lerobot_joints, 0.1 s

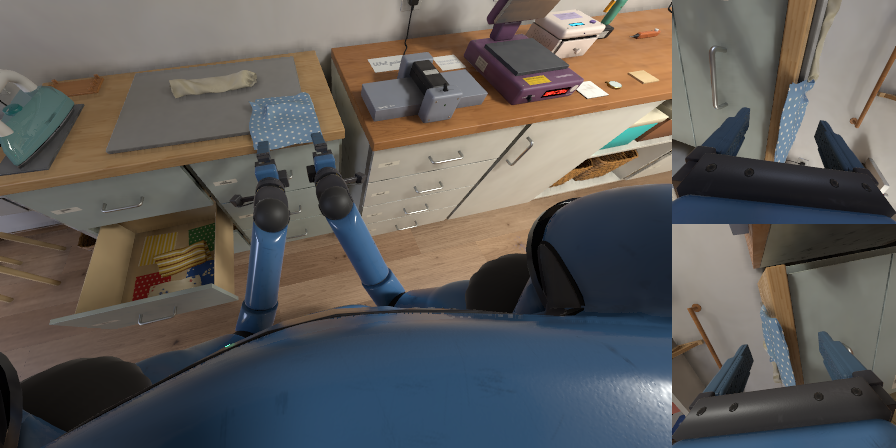R joints -25 3 129 -28 -60 -69, 585 -79 861, 97 0 -24, -24 0 -97, 90. L joints -28 4 127 -31 -61 -67, 585 64 860, 97 1 -24, 24 0 97, 90. Torso joints 427. Base. Camera 93 -17 1334, 47 -11 -88, -23 -97 0
{"right_j1.pos": -25.3, "right_j2.pos": 3.2, "right_j3.pos": 128.6, "right_j4.pos": -28.3, "right_j5.pos": -60.2, "right_j6.pos": -68.6, "right_grip.pos": 96, "left_j1.pos": -27.7, "left_j2.pos": 4.2, "left_j3.pos": 127.3, "left_j4.pos": -31.4, "left_j5.pos": -61.3, "left_j6.pos": -66.6, "left_grip.pos": 95, "t1.pos": 426.9, "forward.pos": 0.0, "left.pos": 0.0, "turn_left.pos": 0.0}

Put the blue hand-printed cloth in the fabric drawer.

{"right_j1.pos": -25.0, "right_j2.pos": 3.5, "right_j3.pos": 126.9, "right_j4.pos": -28.9, "right_j5.pos": -57.7, "right_j6.pos": -67.7, "right_grip.pos": 96, "left_j1.pos": -26.9, "left_j2.pos": 4.3, "left_j3.pos": 125.9, "left_j4.pos": -31.3, "left_j5.pos": -58.4, "left_j6.pos": -66.0, "left_grip.pos": 95, "t1.pos": 426.9, "forward.pos": 0.0, "left.pos": 0.5, "turn_left.pos": 0.0}
